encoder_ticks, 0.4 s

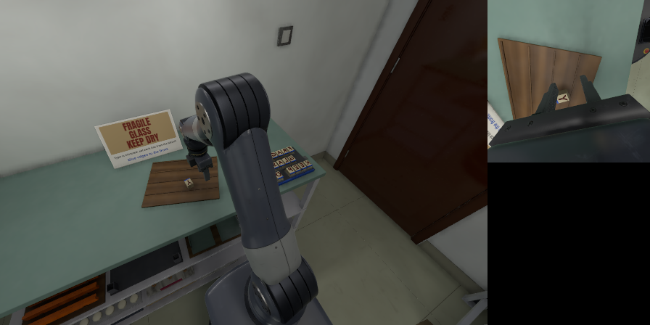R joints -5 37 85 0 58 -93, 524 41 936, 0 0 -100, -99 -14 0, 46. Torso joints 496. Base. Head -26 47. Camera 13 118 1522, 61 -31 -73, -45 -90 0
1989,2466,3013,2044,2711,993,46,496,0,0,2048,1747,2580

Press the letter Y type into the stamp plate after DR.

1908,2539,2926,2045,2725,1052,46,496,0,0,2048,1749,2579
